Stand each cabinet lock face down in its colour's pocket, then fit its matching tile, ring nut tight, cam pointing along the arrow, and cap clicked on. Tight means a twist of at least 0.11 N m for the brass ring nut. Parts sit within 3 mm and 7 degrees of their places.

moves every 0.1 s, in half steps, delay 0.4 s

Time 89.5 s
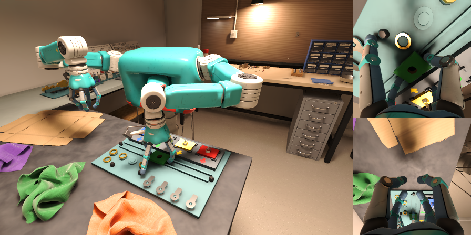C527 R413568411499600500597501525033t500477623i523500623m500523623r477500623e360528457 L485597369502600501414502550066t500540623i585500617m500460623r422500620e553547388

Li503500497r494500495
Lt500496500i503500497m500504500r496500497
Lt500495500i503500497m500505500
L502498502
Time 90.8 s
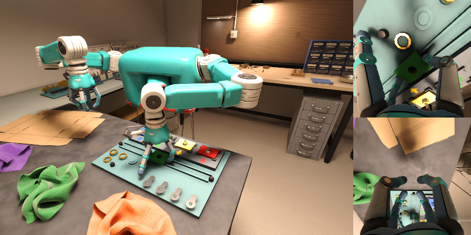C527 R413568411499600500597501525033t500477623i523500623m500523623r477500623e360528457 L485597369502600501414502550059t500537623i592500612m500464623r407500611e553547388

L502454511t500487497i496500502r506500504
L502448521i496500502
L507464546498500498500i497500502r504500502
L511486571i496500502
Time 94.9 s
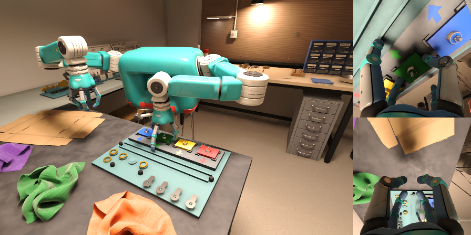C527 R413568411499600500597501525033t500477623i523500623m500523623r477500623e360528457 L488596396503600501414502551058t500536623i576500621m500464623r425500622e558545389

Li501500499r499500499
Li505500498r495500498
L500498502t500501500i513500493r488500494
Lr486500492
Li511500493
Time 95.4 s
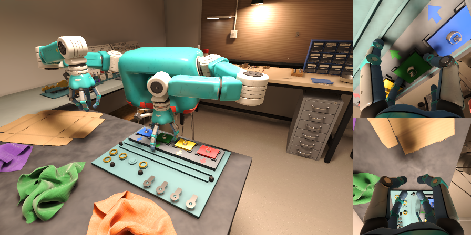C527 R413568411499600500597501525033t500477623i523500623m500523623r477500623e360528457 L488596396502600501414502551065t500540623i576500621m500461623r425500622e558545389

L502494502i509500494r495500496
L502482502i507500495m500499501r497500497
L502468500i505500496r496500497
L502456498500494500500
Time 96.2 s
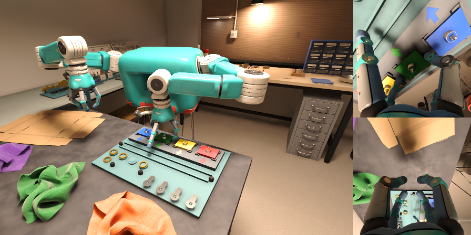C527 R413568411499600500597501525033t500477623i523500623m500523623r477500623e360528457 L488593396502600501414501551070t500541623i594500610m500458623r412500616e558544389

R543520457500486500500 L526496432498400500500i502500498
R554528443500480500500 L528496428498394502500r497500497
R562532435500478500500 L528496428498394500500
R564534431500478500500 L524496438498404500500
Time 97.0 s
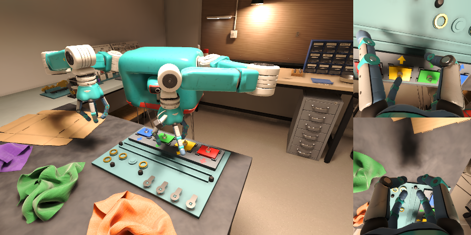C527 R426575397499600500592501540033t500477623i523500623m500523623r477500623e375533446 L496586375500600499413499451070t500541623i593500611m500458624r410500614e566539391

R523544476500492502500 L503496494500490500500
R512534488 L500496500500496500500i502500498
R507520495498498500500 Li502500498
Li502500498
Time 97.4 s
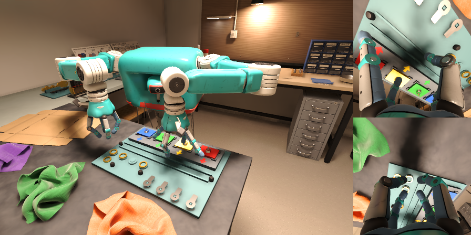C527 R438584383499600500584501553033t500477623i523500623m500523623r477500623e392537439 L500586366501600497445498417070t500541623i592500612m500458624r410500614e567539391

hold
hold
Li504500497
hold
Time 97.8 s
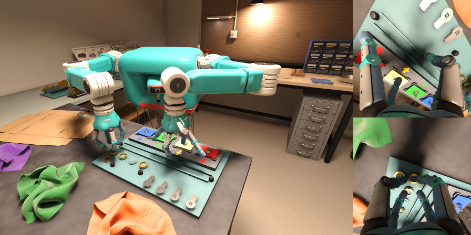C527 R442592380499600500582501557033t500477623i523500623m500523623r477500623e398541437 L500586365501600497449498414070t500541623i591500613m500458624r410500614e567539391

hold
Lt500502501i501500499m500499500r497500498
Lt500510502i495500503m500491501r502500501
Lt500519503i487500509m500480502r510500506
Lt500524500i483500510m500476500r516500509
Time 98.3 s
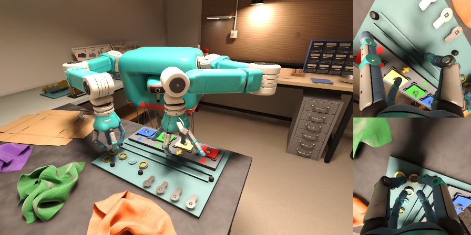C527 R442592380499600499582501557033t500477623i523500623m500523623r477500623e398541437 L500586365501600497449498414070t500541623i592500613m500458624r410500614e567539391

Lt500521498i484500508m500477498r515500507
Lr510500505
Lt500508498i495500502
hold
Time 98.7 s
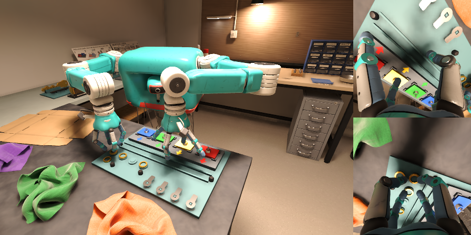C527 R442592380499600499582501557033t500477623i523500623m500523623r477500623e398541437 L500586365501600497449498414087t500550625i588500615m500450625r412500615e567539391

Lt500502500
hold
R499500504 L500498502500498500500t500490500i491500500m500508500r509500500
R498504512502500498500 L498498502500496500500t500487500i487500500m500512500r512500500
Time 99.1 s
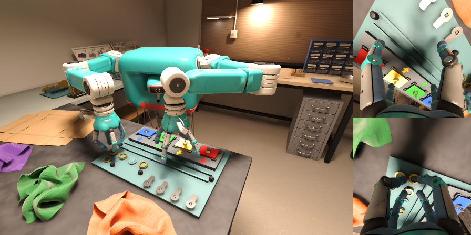C527 R442592380499600499582501557033t500477623i523500623m500523623r477500623e398541437 L500586365501600497449498414126t500571623i573500623m500428623r426500623e567539391

R496508511 L496498501500494500500i488500500m500512500
R497512506 L494498501500490500500t500492499i489500499m500511499r510500499
R500516502 L494498501500488500500t500494500i489500500m500511500r510500500
R502522502 L494498501500488500500t500494500i488500500m500511500r511500500
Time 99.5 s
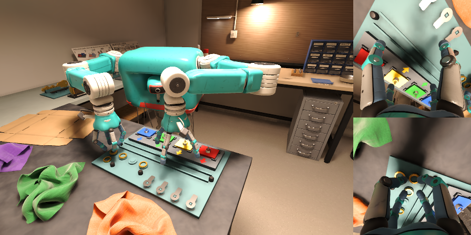C527 R442593380499600499582501557033t500477623i523500623m500523623r477500623e398542437 L500586365501600497450498414126t500571624i571500623m500429623r429500624e567539391

R502520502 L492498500500486500500t500494500i487500500m500512500r512500500
R502514502 L492498500500486500500t500494500i488500500m500512500r511500500
R500508502 L494498501500490500500t500493500i488500500m500512500r511500500
Lt500492500i488500500m500512500r512500500
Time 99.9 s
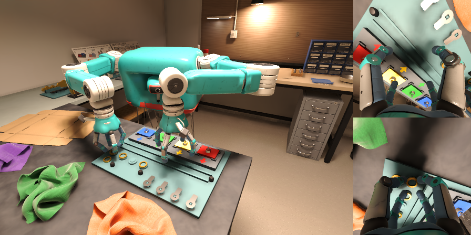C527 R441596381499600501582500557033t500477623i523500623m500523623r477500623e396544438 L499586365501600497456498410100t500558623i556500623m500444623r443500623e565539391

Lt500491500i488500500m500512500r512500500
Rt500504500i495500500m500495500r505500500 Lt500491500i488500500m500512500r512500500
Rt500505500 Lt500488500i488500500m500512500r513500500
Rt500505500i494500500m500494500r505500500 Lt500488500i495500500m500505500r511500500
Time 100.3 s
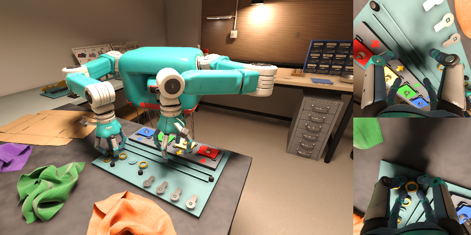C527 R441600381500600501582500557033t500477623i523500623m500523623r477500623e396546438 L497586365501600497464498407080t500551623i542500623m500458623r456500623e564539390

Rt500505500i494500500r501500500 Lt500488500i495500500m500506500r506500500
Rt500503499i495500498m500495498r505500498 Lt500488500i497500500r504500500
Rt500508495i487500493m500486493r514500493 Lt500496499i491500498m500509498r508500498
Rt500511493i483500490m500481490r519500490 Lt500497500i498500500m500502500r501500500
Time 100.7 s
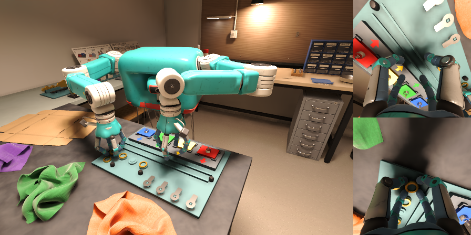C527 R441600381500600501582500557027t500480623i520500624m500520624r479500624e396546438 L497586365501600497465498407055t500540623i529500623m500471623r469500624e564539390

Rt500511495i484500492m500483491r517500492 Lt500496499i495500498m500505498r505500498
Rt500510496 Lt500491497i491500496m500510496r509500496
Ri485500493 Lt500499500i501500500m500499500r500500499
Lt500501501i505500502m500495502r496500502
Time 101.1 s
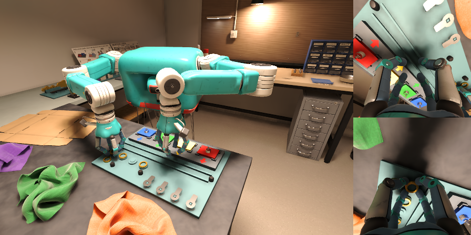C527 R441600381500600501582500557024t500482623i517500623m500519624r480500623e396546438 L497586365501600497464498407036t500526623i523500623m500477623r477500623e564539390

Rt500510495 Lr493500503
hold
R502496500 L498498502500496502500
R502486500 L488498500500486502500r499500500
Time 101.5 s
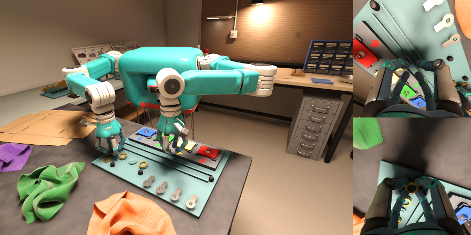C527 R441600381500600501582500557022t500482623i517500623m500518623r481500623e396546438 L497586365501600497464498407023t500520621i516500620m500484621r484500621e564539390

R502470502 L476496499500472500500
R501452504500494500500 L451496499500446498500
R506446509500486500500 L429498496500424500500
R517462520500468498500 L422506495500416500500
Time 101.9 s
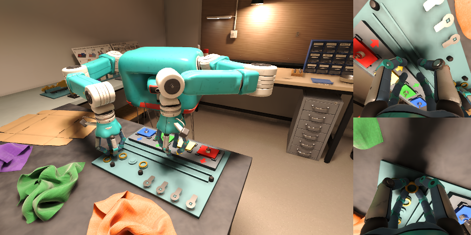C527 R441600381499600501582500557022t500482623i517500623m500518623r481500623e396546438 L497586365500600497466498406033t500524623i523500623m500477623r477500623e564539390

R527482530500450500500 L425514496500418500500
R539494542500428500500 L442524497500434500500
R547496550500412500500 L460528498500454502500
R551498553500404500500e502498500 L478522498500474502500
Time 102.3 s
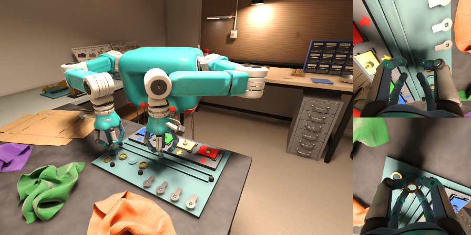C527 R442591382499600501579500561022t500482623i517500623m500518623r481500623e396542438 L486587364501600497503497400033t500524623i523500623m500477624r477500623e554540388

R550498555500404498500e504496499 L490514500500488500500
R550496555500404498500 L498506502500496500500
R548498554500406500500
R544498547500416500500
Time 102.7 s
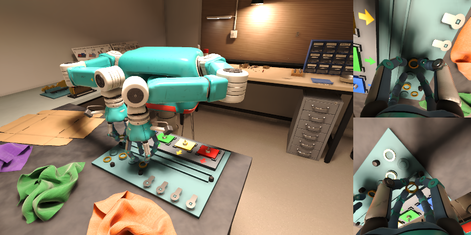C527 R449589390500600501539500592022t500482623i517500623m500518623r481500623e395542438 L473592362501600497550497414033t500524623i523500623m500477624r477500623e541542387

R537500540500430500500
R527502530500448500500
R519506520500466500500
R510512512500480500500
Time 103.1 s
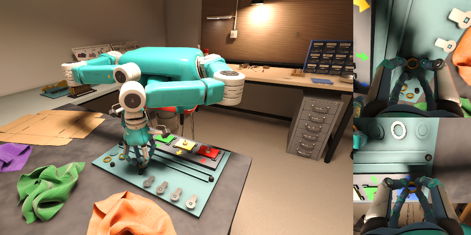C527 R460590402500600500468500595022t500482623i517500623m500518623r481500623e397541437 L472594362501600497555497417033t500524623i523500623m500477624r477500623e539544387

R505514507500490500500
R502510502
hold
R500500500
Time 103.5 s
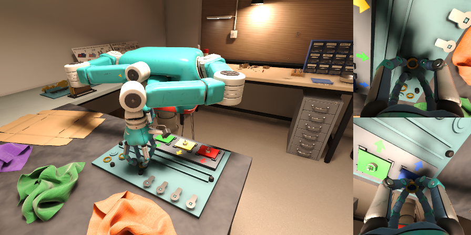C527 R466591409500600500432500573022t500482623i517500623m500518623r481500623e400542437 L472594362501600497555497417033t500524623i523500623m500477624r477500623e539544387

hold
hold
hold
hold
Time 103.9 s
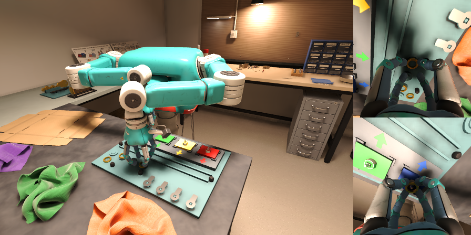C527 R467593409500600500429500570022t500482623i517500623m500518623r481500623e400544437 L472594362501600497555497416033t500524623i523500623m500477624r477500623e539544387

R502500502500500498500
R502502500
R502504500i485500492m499484492r515500493
hold
R500500502
Rm499484492
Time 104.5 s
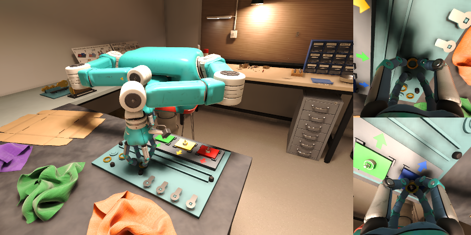C527 R467594409500600501429500570022t500482623i517500623m500518623r481500623e400544437 L472594362501600497555497416033t500524623i523500623m500477624r477500623e539544387

Rm499484492
Rm499484492
Rm499484492
Rm499484492
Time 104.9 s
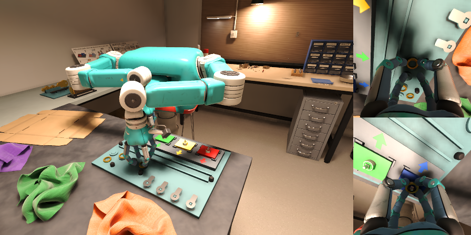C527 R467594409501600501429500570022t500482623i517500623m500518623r481500623e400545437 L472594362501600497555497416033t500524623i523500623m500477624r477500623e539544387

Rm498484492
Rm498484492
Rm498484492 L500498502500498500500
Rm498484492 L504500499
Rm498484492 L507502497500496498500
Rm498484492 L507504497
Rm498484492 L502506500
Rm498484492 L500510502
Rm498484492 L500512502
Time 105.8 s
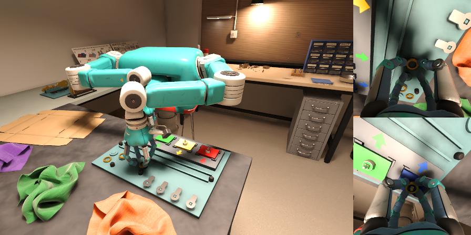C527 R467595409501600501429500570022t500482623i517500623m500518623r481500623e400545437 L473594361501600497556497417033t500524623i523500623m500477624r477500623e540544387

Rm498484492 L502510500
Rm498484492 L502506500
Rm498484492 L500500502
Rm498484492
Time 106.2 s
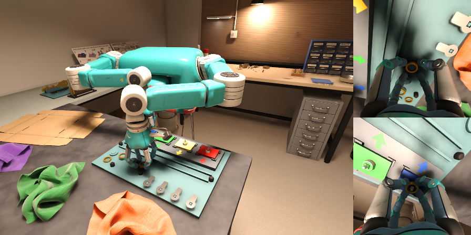C527 R467595409501600501429500570022t500482623i517500623m500518623r481500623e400545437 L473597361502600498557497418033t500524623i523500623m500477624r477500623e540545387

Rm498484492 Lt500496500i495500500m500505500r505500500
Rm498484492 Lt500495500m500506500
Rm498484492 Lt500495500i494500500r506500500
Rt500511495m498484492 Lt500495500i494500500m500502500r506500500
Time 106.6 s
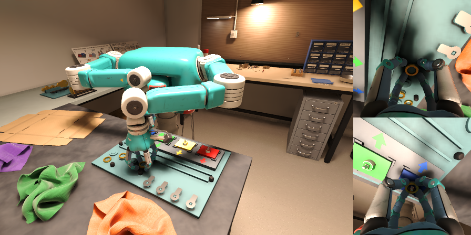C527 R467595409501600501429500570022t500482623i517500622m500518623r481500623e400545437 L473598361502600497557497418033t500524623i523500623m500477624r477500623e540546387

Rm498484492 Li499500499m500501499r501500499
Rm498484492 Lt500494497i490500495m500511495r510500495
Rm498484492 Lt500489494i482500490m500520490r518500490
Rm498484492 Lt500485491i476500486m500526486r524500486
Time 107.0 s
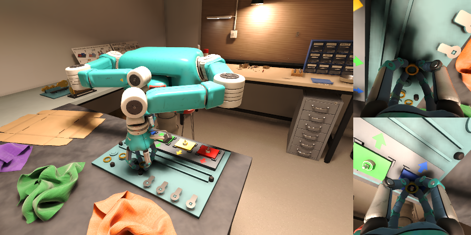C527 R467595409501600501429500570022t500482623i517500623m500518623r481500623e400545437 L473598361502600497557497418026t500519623i520500624m500480624r480500624e540546387

Rm498484492 Li477500487m500524487r523500487
Rm498484492
Rm497484492 Li478500488r522500488
Ri486500493m497484492
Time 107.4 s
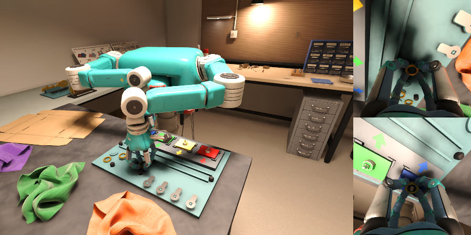C527 R467595409501600501429500570022t500483623i517500623m500518623r481500623e400545437 L473598361502600497557497418022t500517623i518500623m500482623r482500623e540546387

Rm497484492
Rm497484492
Rm497484492 L502486500
Rm497484492 L502470502
Rm497484492 L505452505
Rt500511494i485500492m497483491r516500492 L512446511500498500500
Rm497483491 L527462519500492500500
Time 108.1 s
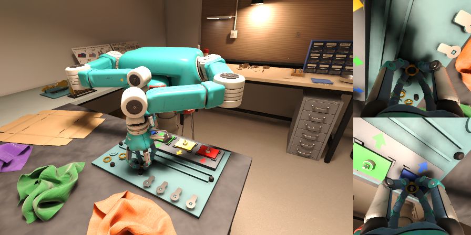C527 R467595409501600501429500570022t500483623i517500623m500518623r481500623e400545437 L473598361502600497557497418021t500517622i517500623m500482623r483500623e540546387

Rm497483491 L545482529498488500500
Rm497483491 L567494542500484500500
R502498502m497483491 L580496550500482500500
Rm497483491 L585498553500480500500
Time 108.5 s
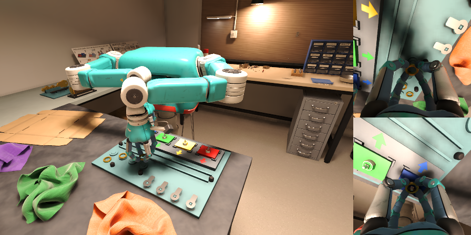C527 R467595409501600501429500570022t500483623i517500623m500518623r481500623e400545437 L474590362501600497557497418021t500517622i517500623m500482623r483500623e541542387

Rm497483491 L585496553500480500500
Rm497483491 L576498549500482498500
Ri486500493m497484492r516500493 L561500541500484498500
Rm497484492 L543502529500488500500
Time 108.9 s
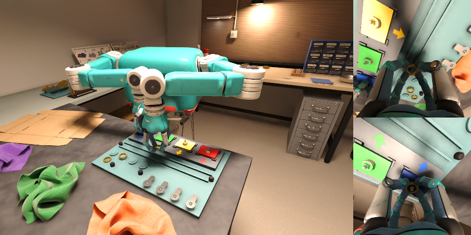C527 R467595409501600501429500570022t500483622i517500622m500518623r481500623e400545437 L487588371501600497566497425021t500517622i517500623m500482623r483500623e556540388

Rm497484492 L531506520502494500500
Rm497484492 L518510512502496500500
Rm497484492 L509514506
Rm497484492 L504510503
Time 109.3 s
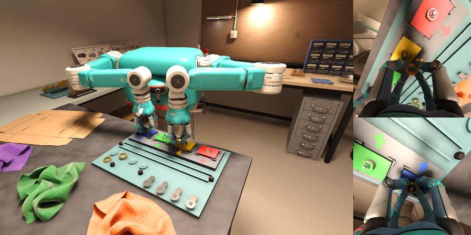C527 R467595409501600501429500570022t500483622i517500622m500518623r481500623e400545437 L503588381502600497576497435021t500517622i517500623m500482623r483500623e573538394

Rm497484492 L502504500
Rm497484492
Rm497484493
Rm497484493 L500498502
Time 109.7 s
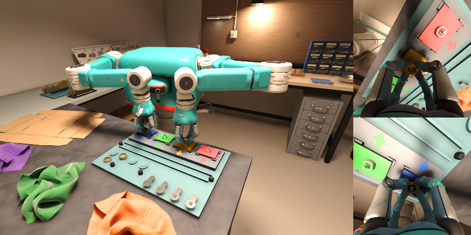C527 R467595409501600501429500570022t500483622i517500622m500518623r481500623e400545437 L508591384501600497579498438021t500517622i517500623m500482623r483500623e578539396

Rm497484492
Rm497484492
Rm497483492
Rm497484492
Rm497484492
Rm497484492
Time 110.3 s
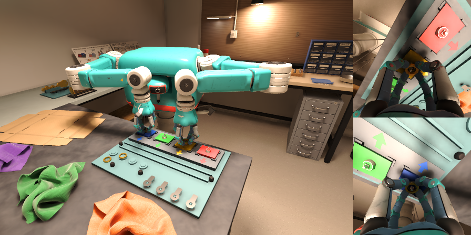C527 R467595409501600501429500570022t500483622i517500622m500518623r481500623e400545437 L508592384501600497579497438021t500517622i517500623m500482623r483500623e578539396

Rm497484492 L499500504500500502500
Rm497483492 L499504506
Rm497483492 L499506504502500502500
Rm497483492 L500504502
Rm497483492 Li478499488r522499488
Ri487500494m497483492 Li478499488r522499488
Rm497483492 Li478499488r522499488
Rm497483492 Li478499488r522499488
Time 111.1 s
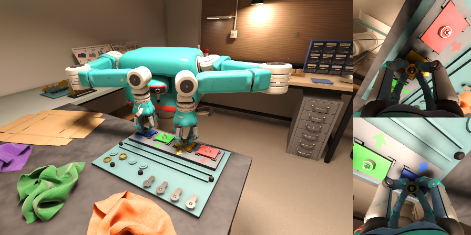C527 R467595409501600501429500570022t500483622i517500622m500518623r481500623e400545437 L508593385500600498579499438021t500517622i517500623m500482623r483500623e579540396

Rt499510495m497483491 Li478499488r522499488
Rm497483491 Li478499488r522499488
Rm497483491 Li478499488r522499488
Rm497484492 Li478499488r522499488
R500498500500508500500m497484492 L502498502498508500500i478499488r522499488
R500498500502544500500m497484492e498496502 L502498502498546500500i478498488r522498488
R502498502502584500500m497484492 L500498502500586500500i478498488r522498488
R502498502500602502500m497484492 L500500500500604500500i478498488r522498488
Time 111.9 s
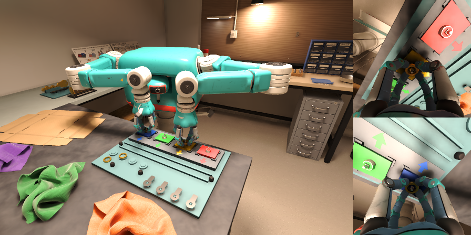C527 R467595409501600501429500570022t500482622i517500623m500518623r481500623e400545437 L508593385500600498579499438021t500517622i517500623m500482623r483500623e579540396

R502498502500604502500m497484492 L500500502498610500500i478498488r522498488e502496500
R502498502500606500500t499511495i485500493m497483491r517500492 L502498502498610502500i478498488r522498488
R502498500500606500500m497483491 L502498502498610502500i478498488r522498488
R502498500500606500500m497483491 L502500500498610500500i479498488r522498488
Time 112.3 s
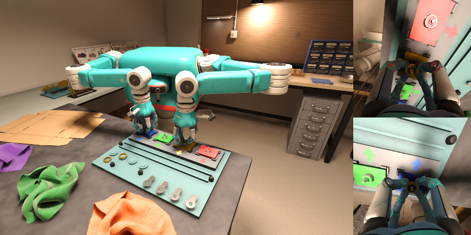C527 R467595409501600501465499593022t500482622i517500623m500518623r482500623e400544437 L508593385500600498545498411021t500517622i517500623m500482623r483500623e579540396

R502498500500606500500t499513493i483500491m497481489r519500490e498500500 L502500500498610500500i479498488r522498488
R502498502502606500500t499514492i480500489m497479488r521500489 L502498500498608500500i479498488r522498488
R502498502502606500500t499515492i479500488m496478487r522500488 L502498500498608500500i479498488r522498488
R502498500502606502500t499515492m496478487 L502500500498610500500t500485492i479498489r522498488e500500500
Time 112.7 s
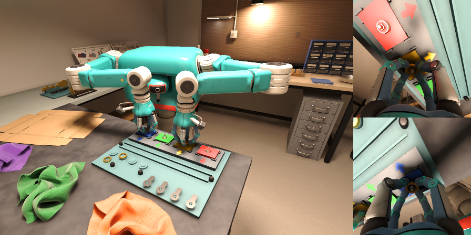C527 R467595409500600501542499591022t500482622i517500623m500518623r482500623e400545437 L508594385500600498464498407021t500517622i517500622m500482623r483500623e579540397

R502498500500606502500t499515492m497478487 L502498502498610500500i479498489r522498488
R500498500500606500500t499515492m497478487 L502498500498610500500i479498489r522498488
R500498500500606500500t499515492m497478488e496498501 L502500500498610500500i479498488r522498488
R500498500502606502500t499515492m497478488 L502500500498610500500i479498488r522498488
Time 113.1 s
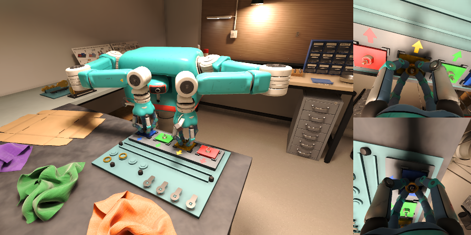C527 R467595409501600501594499533021t500483622i517500623m500517623r482500623e400545437 L508594385500600498407499462021t500517622i517500622m500482623r482500623e579541396

R502498502502606500500t499515492m497478488 L502498500500610500500i479498488r522498488
R502498502500606500500t499515492m497478487 L502498500500610500500i478498488r522498488e500500500
R500498502500606502500t499515492m496478487 L500500500498608502500i478498488r522498488
R500496500500606502500t499515492m497478487 L502498500498608502500i478498488r522498488
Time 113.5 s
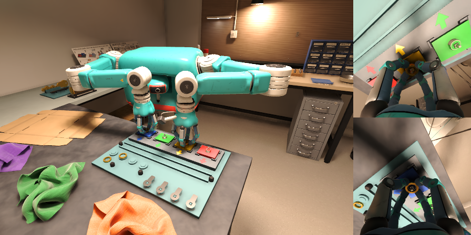C527 R467595409500600501590500456021t500483622i517500623m500517623r482500623e400546437 L508594385500600497410501543021t500517622i517500623m500482623r483500623e579542396

R500498500500606500500t499515492m497478487e500498500 L502498500498610500500i479498488r522498488e500498502
R502498500500606500500t499515492m496478488 L500500500498610500500i478498488r521498488
R502496502500606500500t499515492m496478488 L500500500498610500500i478498488r521498488
R502498502502606500500t499515492m496478488 L502498500498610500500i478498488r521498488
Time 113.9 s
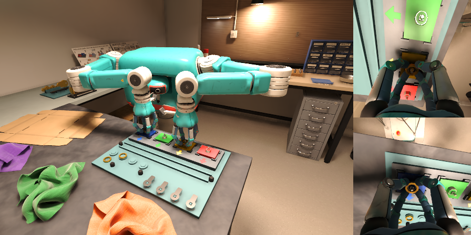C527 R467595409500600501531501405021t500483622i517500623m500517623r482500623e401547437 L508594385499600498470502595021t500517622i517500623m500482623r483500623e579542396

R500498502502606500500t499515492m496478487 L500498500498610500500t500489494i483499492m500518491r516499492
R502498502500606500500t499515492m496478487 L500500500498608500500t500496499i494499498m500506498r506499498e500496500
R502496502500606502500t500511494i484500492m498483491r517500492 L500500500498602500500t500501500i501500500m500499500r499500500
R502496502500606500500t500504499i494500498m499494498r506500498 L500498502500564500500t500502500i502500500m500498500r498500500
